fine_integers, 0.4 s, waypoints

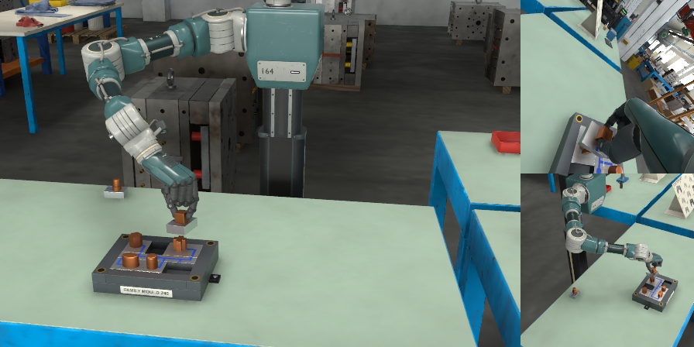R 583 -134 132, 9 8 -99, 23 97 10, 8, tips 16 32 124, 16 64 125, 7 45 62, -10 43 56, -22 41 51. Base. Camera 1720 230 698, -92 -15 -37, -17 99 1
58283,-13418,13215,3548,30399,1344,753,1558,3179,12396,1581,6368,12542,665,4497,6232,-998,4316,5571,-2166,4124,5112,0,0,0

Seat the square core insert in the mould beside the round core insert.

61577,-12965,13346,10551,28108,1128,0,2047,7074,10351,2315,2421,10268,665,4500,6226,-1012,4346,5542,-2109,4080,5170,-48,7,-2
